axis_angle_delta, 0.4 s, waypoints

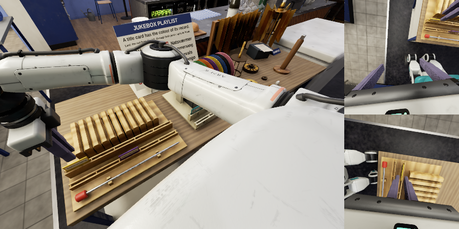R 469 59 914, -1 -1 -100, 99 -15 -1, 18. L 270 280 1062, 0 0 -100, 12 -99 0, 128. Base. Head -41 49. Camera 129 -50 1299, 50 -43 -75, -65 -76 0

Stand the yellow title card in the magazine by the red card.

right position: 0.3 1.0 -2.6; rotation: 0.54 -0.46 -0.71 0.7
left position: 0.0 0.0 0.0
base: 0.0 0.0 0.0
head: 0.0 -0.1
